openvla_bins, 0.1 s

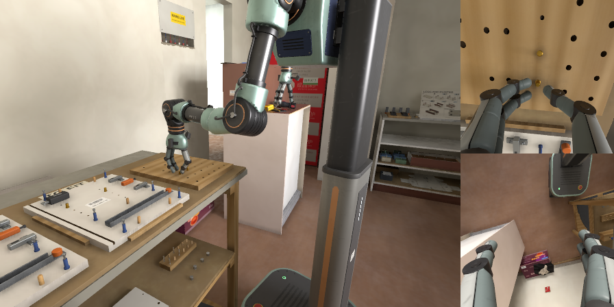R 297 -291 1362, 0 96 29, -65 22 -72, 126, tips 0 -75 146, 12 74 147, -12 74 147. L -202 60 974, -3 93 36, 88 19 -43, 18, tips 0 18 145, 12 -17 146, -12 -16 147. Base. Camera 393, 0 -96 -29

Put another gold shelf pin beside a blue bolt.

128 128 128 128 128 128 255 128 128 128 128 128 128 128 128 128 128 129 129 128 128 128 17 128 127 128 128 130 128 128 130 128 128 128 128
